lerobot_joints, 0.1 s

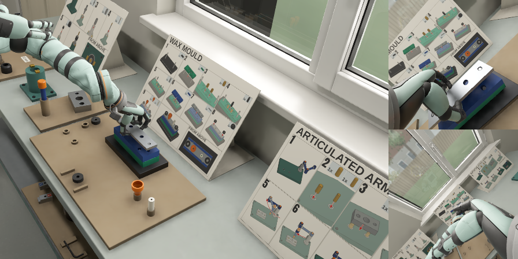R joints 126 51 -65 132 -140 80 -13, 352 100 502, 20 96 -17, 88 -26 -40, 81, tips 13 -10 103, 18 89 104, 3 90 105. L joints 70 56 -70 94 67 -83 109, 597 230 89, 1 -5 -100, -93 -37 1, 20, tips 13 -17 91, 14 -60 92, 5 -38 53. Torso joints 241. Camera 419 -736 827, 28 76 -59, 95 -29 9
{"right_j1.pos": 126.3, "right_j2.pos": 51.5, "right_j3.pos": -65.4, "right_j4.pos": 131.7, "right_j5.pos": -140.3, "right_j6.pos": 79.9, "right_j7.pos": -13.1, "right_grip.pos": 100, "right_thumb_x.pos": 12.6, "right_thumb_y.pos": -10.3, "right_thumb_z.pos": 103.3, "right_index_x.pos": 17.8, "right_index_y.pos": 89.0, "right_index_z.pos": 104.3, "right_middle_x.pos": 3.4, "right_middle_y.pos": 89.6, "right_middle_z.pos": 105.3, "left_j1.pos": 70.3, "left_j2.pos": 56.0, "left_j3.pos": -70.5, "left_j4.pos": 94.1, "left_j5.pos": 66.8, "left_j6.pos": -82.9, "left_j7.pos": 109.0, "left_grip.pos": 24, "left_thumb_x.pos": 13.5, "left_thumb_y.pos": -16.5, "left_thumb_z.pos": 91.2, "left_index_x.pos": 13.8, "left_index_y.pos": -60.0, "left_index_z.pos": 91.8, "left_middle_x.pos": 5.1, "left_middle_y.pos": -37.6, "left_middle_z.pos": 52.7, "t1.pos": 241.5}

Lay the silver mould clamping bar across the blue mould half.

{"right_j1.pos": 126.3, "right_j2.pos": 51.5, "right_j3.pos": -65.4, "right_j4.pos": 131.8, "right_j5.pos": -140.3, "right_j6.pos": 79.9, "right_j7.pos": -13.0, "right_grip.pos": 100, "right_thumb_x.pos": 12.6, "right_thumb_y.pos": -10.3, "right_thumb_z.pos": 103.3, "right_index_x.pos": 17.8, "right_index_y.pos": 89.0, "right_index_z.pos": 104.3, "right_middle_x.pos": 3.4, "right_middle_y.pos": 89.6, "right_middle_z.pos": 105.3, "left_j1.pos": 69.7, "left_j2.pos": 55.6, "left_j3.pos": -70.6, "left_j4.pos": 93.6, "left_j5.pos": 65.8, "left_j6.pos": -82.2, "left_j7.pos": 109.0, "left_grip.pos": 6, "left_thumb_x.pos": 14.4, "left_thumb_y.pos": -29.2, "left_thumb_z.pos": 87.3, "left_index_x.pos": 15.9, "left_index_y.pos": -47.3, "left_index_z.pos": 87.0, "left_middle_x.pos": 5.1, "left_middle_y.pos": -37.1, "left_middle_z.pos": 53.4, "t1.pos": 241.5}
